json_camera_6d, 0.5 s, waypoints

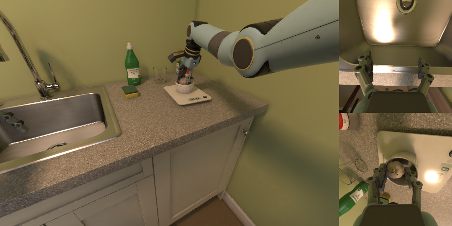R 71 -158 692, -16 63 76, 44 73 -52, 47. L -468 71 371, 0 85 53, 88 -25 40, 104. Camera 1208, 0 -85 -53
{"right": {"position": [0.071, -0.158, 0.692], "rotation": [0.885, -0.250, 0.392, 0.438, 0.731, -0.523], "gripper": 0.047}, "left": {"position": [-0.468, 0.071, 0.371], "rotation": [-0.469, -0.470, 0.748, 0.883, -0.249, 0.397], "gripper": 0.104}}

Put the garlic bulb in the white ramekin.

{"right": {"position": [0.071, -0.158, 0.691], "rotation": [0.885, -0.250, 0.391, 0.438, 0.732, -0.523], "gripper": 0.057}, "left": {"position": [-0.468, 0.071, 0.371], "rotation": [-0.469, -0.470, 0.748, 0.883, -0.249, 0.397], "gripper": 0.104}}
